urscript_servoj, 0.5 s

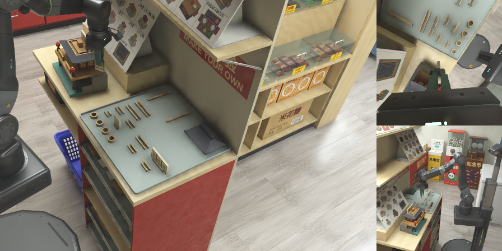R joints -16 25 85 0 70 82, 519 59 227, 0 0 -100, -92 -39 0, 7. Torso joints 487. Base. Camera -240 -1009 1179, 57 44 -69, 70 -70 12
servoj([-0.2714, 0.4306, 1.4835, -0.0049, 1.2238, 1.4397])
rq_move(239)
set_torso([0.487])
set_base([0.000, 0.000, 0.0000])

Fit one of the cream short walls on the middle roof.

servoj([-0.4730, 0.5203, 1.2571, 0.0022, 1.3603, 1.3056])
rq_move(255)
